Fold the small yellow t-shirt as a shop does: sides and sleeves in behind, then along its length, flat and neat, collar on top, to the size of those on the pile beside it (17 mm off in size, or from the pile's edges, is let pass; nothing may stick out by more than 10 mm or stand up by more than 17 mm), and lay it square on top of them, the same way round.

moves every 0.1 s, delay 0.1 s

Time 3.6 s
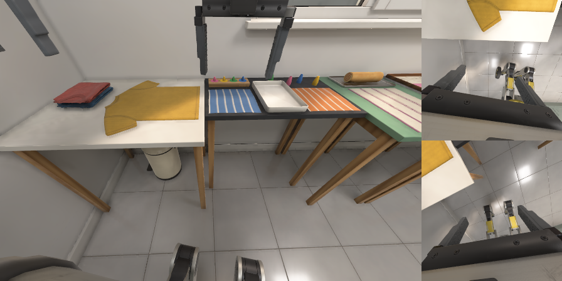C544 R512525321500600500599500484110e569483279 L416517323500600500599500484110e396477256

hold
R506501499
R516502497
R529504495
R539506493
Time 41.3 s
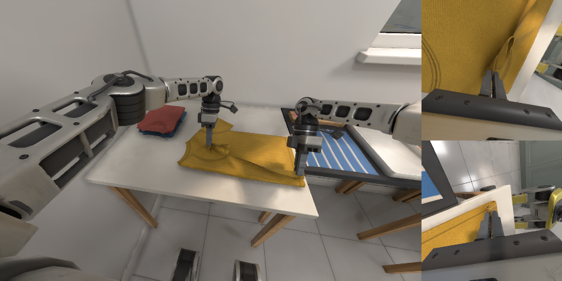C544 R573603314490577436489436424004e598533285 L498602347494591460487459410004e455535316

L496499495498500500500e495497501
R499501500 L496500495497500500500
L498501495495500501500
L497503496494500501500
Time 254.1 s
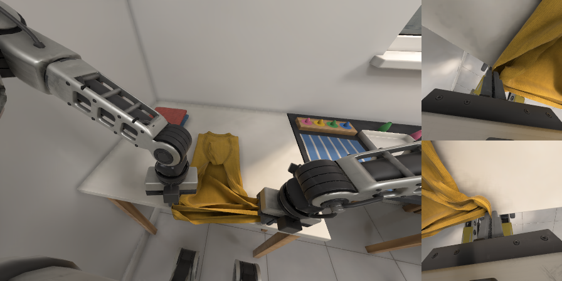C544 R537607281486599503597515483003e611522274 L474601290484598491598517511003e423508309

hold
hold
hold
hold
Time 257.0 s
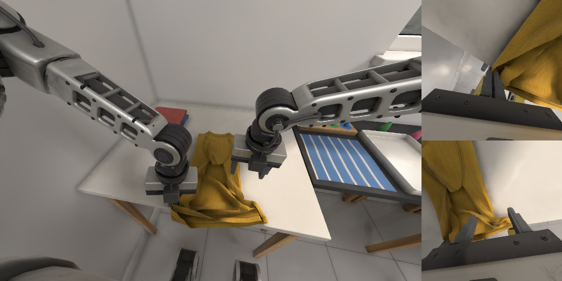C544 R524588309497600506599504483085e589509287 L474601290484598491598517511003e423508309

R482501525
R483502526501499499500
R483502526501499498500
R483502526501499498500
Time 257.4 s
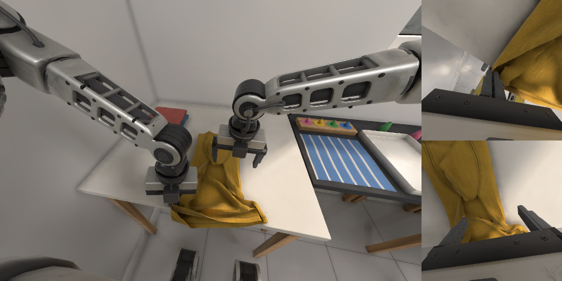C544 R516589319500600507599501485110e579512292 L474601290484598491598517511003e423508309

R483503526
R485507526501499499500
R487511525
R489513522500499500500
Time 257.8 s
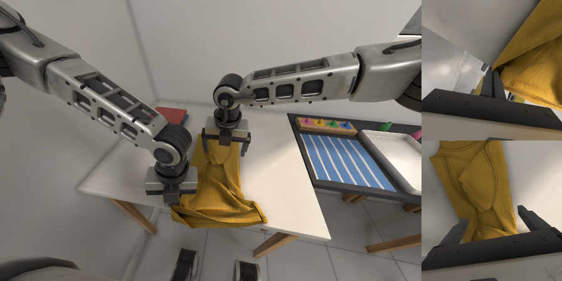C544 R509591330502600508599499486110e569516296 L474601290484598491598517511003e423508309

R491514520
R492514517501499500500
R494512514501499500500
R496507508
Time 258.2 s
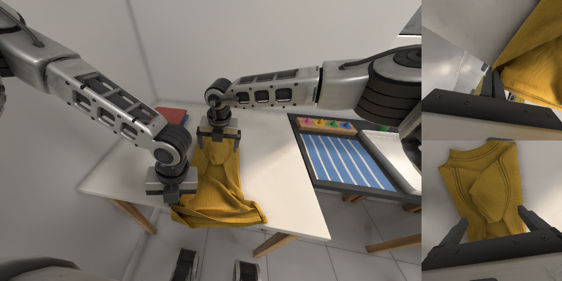C544 R506597338502600508599499488110e563522298 L474601290484598491598517511003e423508309

hold
hold
hold
R500503501
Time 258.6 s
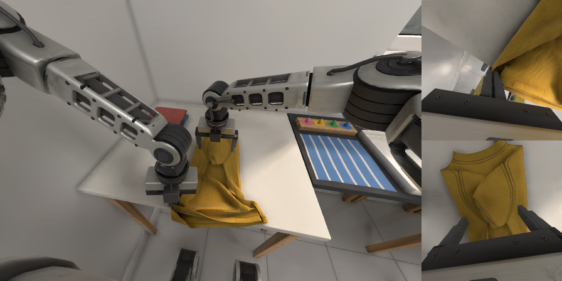C544 R505598340502600508599499488110e562523298 L474601290484598491598517511003e423508309

R500506501
R501509500
R501511500
R501512500
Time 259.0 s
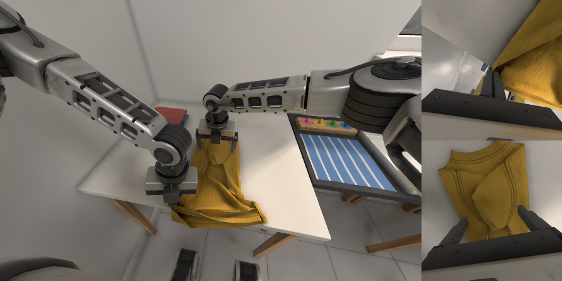C544 R505602340501600508599500488110e562525298 L474601290484598491598517511003e423508309

R501512501
R501511501e496503501
R500511500
R500509500
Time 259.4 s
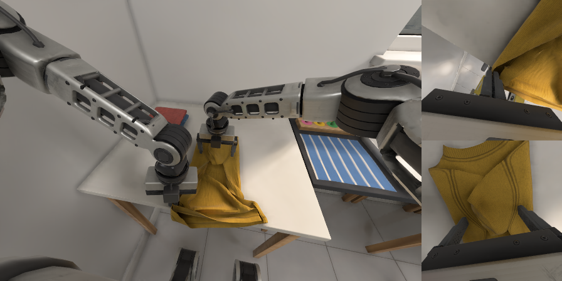C544 R505607340502600508599499488110e561527298 L474601290484598491598517511003e423508309

R500508500
R500504501
hold
hold
hold
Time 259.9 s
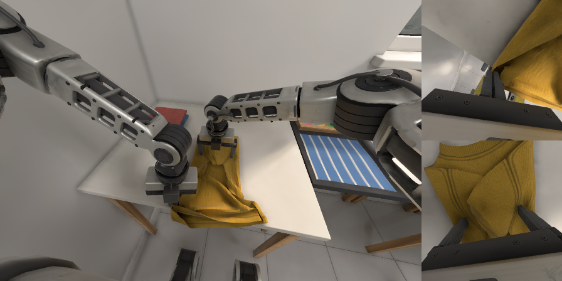C544 R505609340501600508599500488110e561528298 L474601290484598491598517511003e423508309

R502502501 L501500500
R503502502 L502499500500501500500
R504502504 L503499500500502500500
R505502504500501500500 L504499500501503499500
R506502505 L504499500
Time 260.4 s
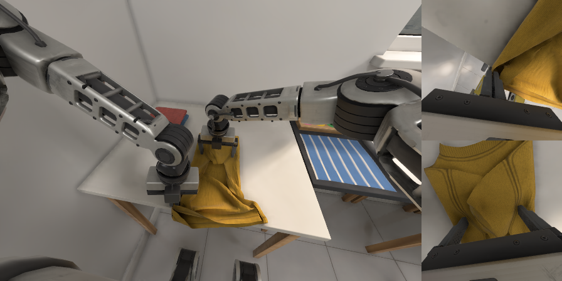C544 R507609342501600508599500487110e561528298 L475601290485598492598516508003e424508310

R506502505 L504498500500502499500
R507502506 L504498500500503500500
R507502506500501499500 L505498500500503500500
R508502507 L505498500500503499500
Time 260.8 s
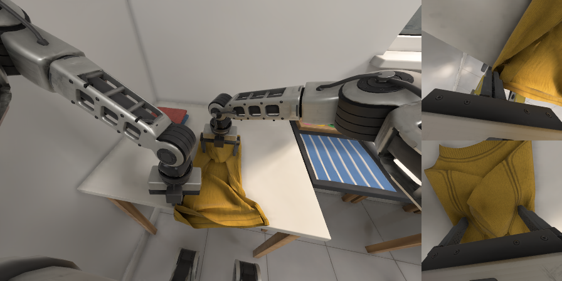C544 R509608344501600508599500487110e562529298 L477600290485599493599515505003e426507310

R508502507500501500500 L505499499500503499500
R508502507 L505499499500504499500
R508502507 L505498499500504499500
R508502508500501499500 L505498500500503499500
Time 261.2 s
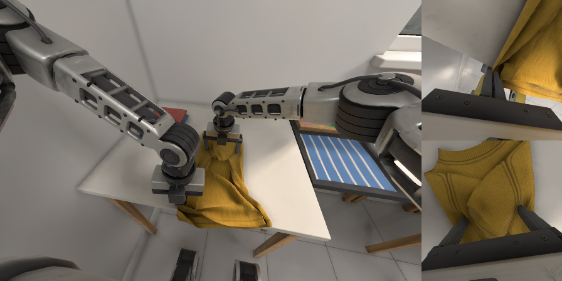C544 R511609346501600508599500486110e563529298 L479599290487599494599513499003e427507310

R508502508 L505498500500503499500
R508502507500501500500 L505498499500503499500
R509502507 L505499499500503499500
R508502507501501500500 L505499499501503500500
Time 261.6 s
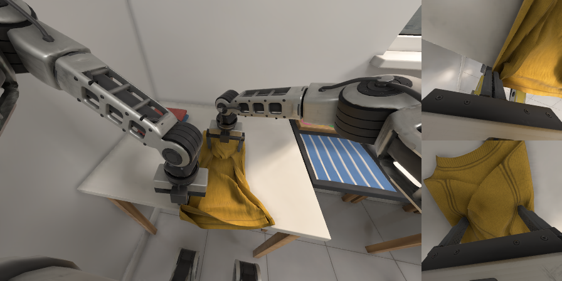C544 R514609349501600507599500485110e563530298 L481598290488599495599512495003e428507310

R507502507 L505498500501503500500
R507502507500501499500 L505498500500503499500
R507502506500501499500 L504499500500503499500
R506502505 L503499499500503499500
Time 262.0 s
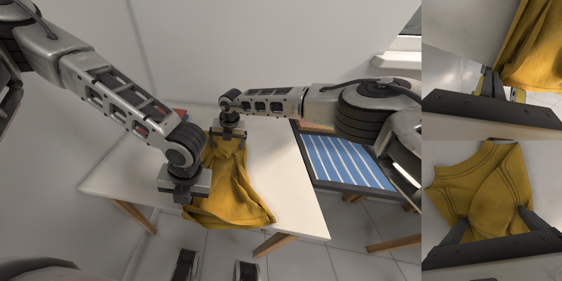C544 R516609352501600508599500484110e563531298 L483598290489599496599511491003e430507311

R507502505500501500500 L503498499500503500500
R506502505500501500500 L503499500500502500500
R505502505 L503499500
R504502503 L502500500500501500500
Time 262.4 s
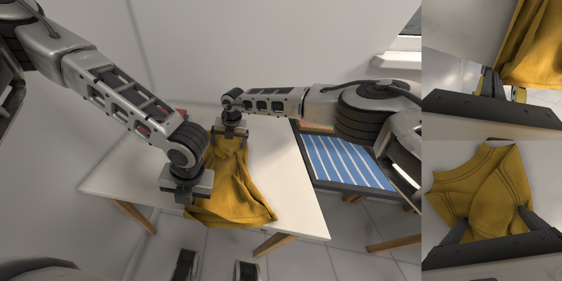C544 R518609353501600508599500483110e563531298 L485597290489599497599511488003e431506311

hold
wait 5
R502503501
R502503501500500499500
R501503501500501498500
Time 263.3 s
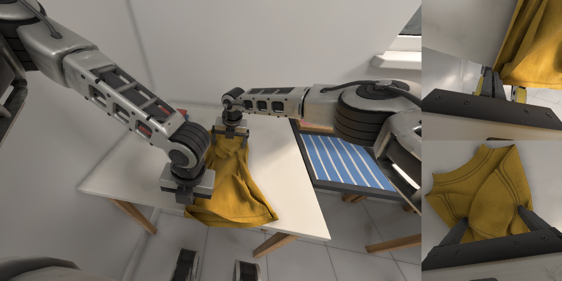C544 R518609354501600508599500483110e563531298 L485597290489599497599511487003e432506311

L501500499
R502503502501502499500 L501500499499501500500
R503504503501504500500 L502500499500502500500
R503503503500505500500 L503500500500502499500
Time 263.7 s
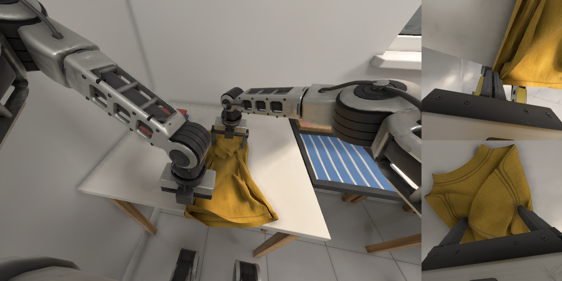C544 R518609354502600508598500480110e563532298 L485597290489599497598511486003e432506311

R503503503500505499500 L503500499500502500500e504497500
R502503503500505499500 L503500499500502500500e505498500
R502503503500505500500 L504500499500503500500e506497500
R502503504500505500500 L504500499500503500500e504499501
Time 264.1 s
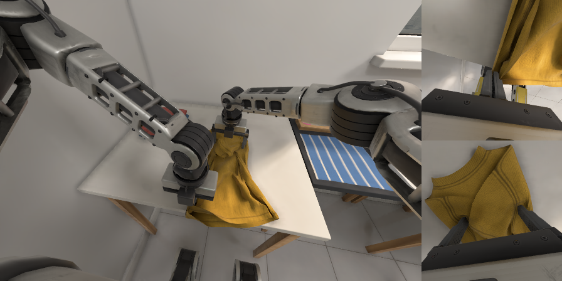C544 R519609355502600507597500474110e562532298 L487597289490599498598510483003e434505311

R503503504501505500500 L503500499500503500500e504500501
R502503503501505500500 L503500499
R502503503500505500500 L503500499500502500500
R502503503500505500500 L503500499501502500500
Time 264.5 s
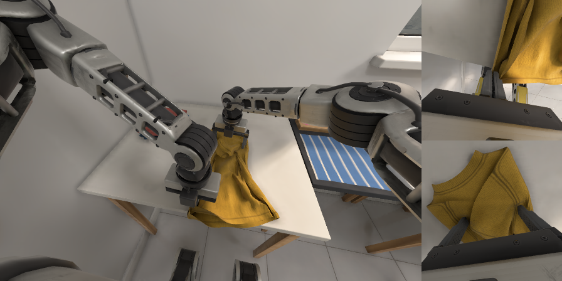C544 R519609356502600507595500468110e561532298 L488597289490599499598510480003e436506312

R502503502500504500500 L503500500501502500500
R501503502501503500500 L502500500500502500500
L501500500
hold
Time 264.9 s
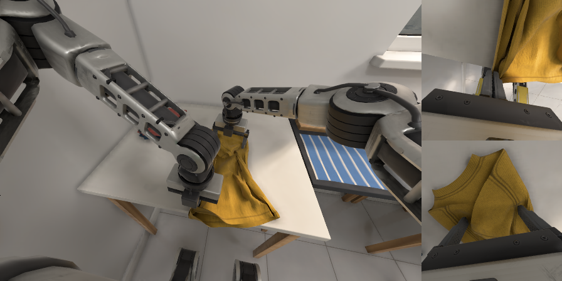C544 R519609357503600508593500464110e561533298 L489597289490599500597510478003e437506312

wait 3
L500500501500503500500
L499500503500507499500
L498500505499509499500
L498500505499510499500
